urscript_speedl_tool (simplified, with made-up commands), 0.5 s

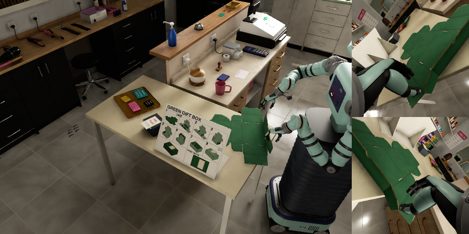R 585 1149 1414, 1 100 1, -100 1 -2, 32, tips 13 17 105, 17 61 106, 3 62 105. L 535 1141 1107, 0 100 0, 95 0 -32, 32, tips 13 -17 105, 18 -62 106, 3 -62 106. Base. Camera 2113, -1 65 76, 100 2 0

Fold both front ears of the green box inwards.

right: speedl(in_tool([0.006, -0.003, 0.094, -0.01, 0.02, 0.00]), a=5)
right: rq_move(192)
right: set_thumb([0.000, 0.010, 0.000])
right: set_index([0.000, -0.010, 0.000])
right: set_middle([0.000, -0.012, 0.000])
left: speedl(in_tool([0.003, 0.008, 0.105, 0.00, 0.00, 0.00]), a=5)
left: rq_move(210)
left: set_thumb([0.000, -0.027, -0.006])
left: set_index([0.000, 0.020, -0.003])
left: set_middle([0.001, 0.012, -0.003])
set_base([0.000, 0.000, 0.000])
